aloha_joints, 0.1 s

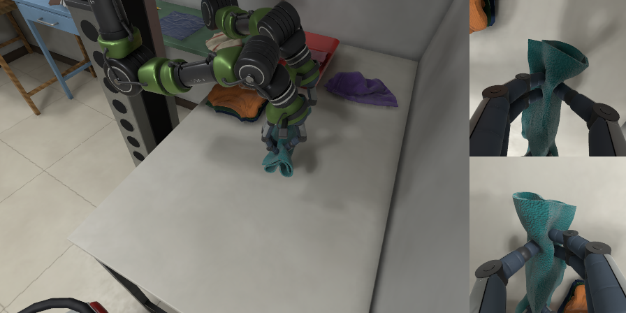R joints 0 -2 115 12 -75 164, 504 -198 154, 0 0 -100, -95 -30 0, 9, tips 0 -16 145, 12 9 147, -12 11 146. L joints -39 10 102 -27 -81 -139, 492 -43 154, 0 1 -100, 100 10 0, 10, tips 0 15 145, 12 -11 147, -12 -12 146. Torso joints 709. Base. Camera 601 -672 659, -28 59 -76, 91 42 0
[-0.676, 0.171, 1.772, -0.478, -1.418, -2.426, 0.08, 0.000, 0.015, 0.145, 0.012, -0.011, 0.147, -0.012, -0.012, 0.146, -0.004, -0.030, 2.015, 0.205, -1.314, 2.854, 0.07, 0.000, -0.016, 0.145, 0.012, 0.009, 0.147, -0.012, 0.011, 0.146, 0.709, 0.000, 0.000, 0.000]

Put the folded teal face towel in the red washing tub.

[-0.676, 0.171, 1.772, -0.479, -1.419, -2.424, 0.00, 0.000, 0.003, 0.140, 0.012, -0.002, 0.143, -0.012, -0.002, 0.143, -0.003, -0.030, 2.015, 0.206, -1.314, 2.852, 0.00, 0.000, -0.005, 0.140, 0.012, -0.001, 0.143, -0.012, 0.002, 0.143, 0.709, 0.000, -0.004, 0.053]
